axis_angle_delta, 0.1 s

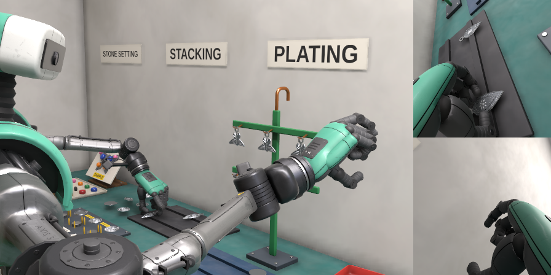R 630 -343 332, 95 -5 -30, 30 -3 95, 39, tips 15 9 116, 15 84 116, 7 43 74, -10 41 66, -21 39 59. L 523 416 12, 6 1 -100, -38 93 -1, 14, tips 17 -26 106, 17 -66 107, 6 -44 74, -10 -40 66, -21 -39 60. Base. Camera 28 -947 497, 44 88 -17, 90 -45 0

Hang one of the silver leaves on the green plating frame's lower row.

right position: 0.0 0.0 0.0; gripper: 3.9; thumb: 0.0 0.1 0.0; index: 0.0 0.0 0.0; middle: 0.0 0.0 0.0; ring: 0.0 0.0 -0.1; little: 0.0 0.0 0.0
left position: 0.0 0.1 -0.1; rotation: 0.77 0.64 -0.07 0.1; gripper: 1.3; thumb: 0.0 0.0 0.0; index: 0.0 0.2 0.0; middle: 0.0 0.0 -0.1; ring: 0.0 0.0 -0.1; little: 0.0 0.0 -0.1
base: 0.0 0.0 0.0
